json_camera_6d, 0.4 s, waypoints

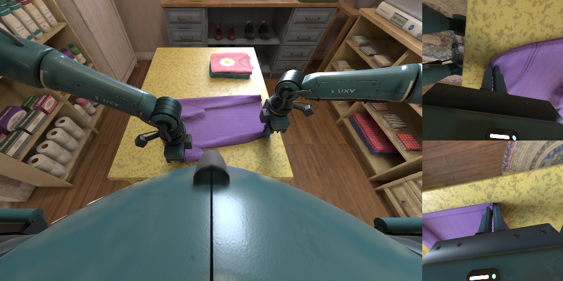R 205 -28 582, 0 55 83, 5 83 -55, 6. L -99 57 525, 0 56 83, -4 -83 56, 4. Base. Head 0 56. Camera 1282, 0 -56 -83
{"right": {"position": [0.205, -0.028, 0.582], "rotation": [0.999, -0.044, 0.030, 0.054, 0.834, -0.550], "gripper": 0.006}, "left": {"position": [-0.099, 0.057, 0.525], "rotation": [-0.999, 0.032, -0.019, -0.037, -0.828, 0.559], "gripper": 0.004}, "base": [0.000, 0.000, 0.000], "head": [0.002, 0.979]}

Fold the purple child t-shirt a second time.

{"right": {"position": [0.205, -0.029, 0.580], "rotation": [0.999, -0.045, 0.031, 0.054, 0.826, -0.561], "gripper": 0.007}, "left": {"position": [-0.100, 0.052, 0.517], "rotation": [-0.999, 0.031, -0.022, -0.038, -0.826, 0.562], "gripper": 0.006}, "base": [0.000, 0.000, 0.000], "head": [0.002, 0.979]}
